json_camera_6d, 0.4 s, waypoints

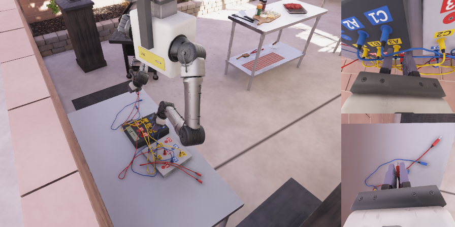R -281 -169 1655, -53 37 76, 65 -41 64, 11. L -100 84 1470, -44 70 57, 12 67 -73, 26. Base. Camera 1163, -2 -73 -68
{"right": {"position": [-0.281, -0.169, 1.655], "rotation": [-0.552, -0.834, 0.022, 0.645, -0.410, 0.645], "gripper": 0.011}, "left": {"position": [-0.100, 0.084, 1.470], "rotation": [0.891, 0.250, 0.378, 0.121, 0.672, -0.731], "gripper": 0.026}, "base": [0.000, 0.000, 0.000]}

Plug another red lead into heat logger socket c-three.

{"right": {"position": [-0.270, -0.146, 1.600], "rotation": [-0.546, -0.781, 0.302, 0.757, -0.305, 0.579], "gripper": 0.000}, "left": {"position": [-0.062, 0.067, 1.406], "rotation": [0.967, 0.152, 0.204, 0.060, 0.645, -0.762], "gripper": 0.044}, "base": [0.000, 0.000, 0.000]}
